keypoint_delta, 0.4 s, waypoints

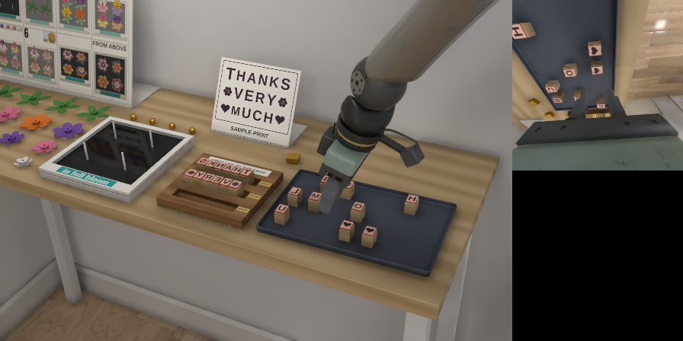R 92 631 883, -27 96 13, -45 0 -89, 35. Base. Camera 705, -2 55 84, 100 4 0

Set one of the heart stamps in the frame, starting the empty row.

R529514481501500499501500499 B500500500
